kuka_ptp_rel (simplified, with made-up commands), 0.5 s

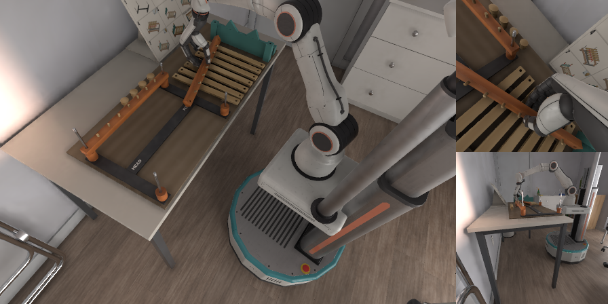R joints 10 38 71 -17 77 -56, 685 -97 840, -45 -18 -87, 81 33 -49, 18, tips 21 47 176, 34 86 178, 9 87 178, -14 60 80, -31 59 72. Torso joints 382. Base. Camera 60 635 1617, 27 -46 -84, -79 -61 8

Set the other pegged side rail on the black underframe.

PTP_REL {A1 2.08, A2 -6.22, A3 9.64, A4 13.76, A5 -14.69, A6 -2.74}
GRIP(28.7)
SET_thumb({thumb_x -0.4, thumb_y -9.4, thumb_z 1.4})
SET_index({index_x 0.1, index_y 8.7, index_z 1.2})
SET_middle({middle_x 0.2, middle_y 8.0, middle_z 1.3})
SET_ring({ring_x 0.1, ring_y -1.1, ring_z 1.9})
SET_little({little_x 0.1, little_y -1.0, little_z 3.6})
